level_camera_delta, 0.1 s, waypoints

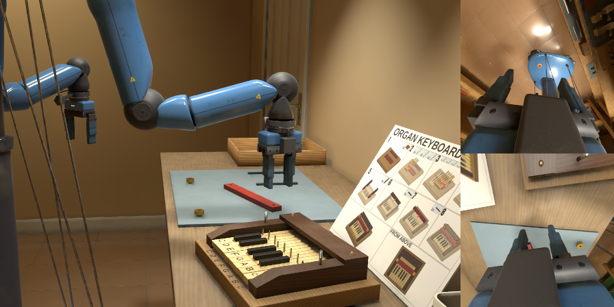R 122 325 1180, 0 100 -1, -90 0 -43, 44. L -481 315 1632, 0 100 0, 82 0 -58, 94. Base. Camera 1300, 0 21 98, 100 -2 0

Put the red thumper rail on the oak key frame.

R492500533500507500499 L501500500 B500500500
